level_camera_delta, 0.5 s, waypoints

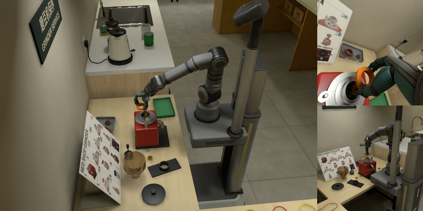R -106 1006 1271, -1 100 0, -78 0 62, 51, tips 13 8 105, 20 71 105, 5 71 105. Base. Camera 1252, -1 62 78, 100 1 0

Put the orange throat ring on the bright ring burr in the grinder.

R518517492501522499485t501516498i499492499m500492498 B501500500
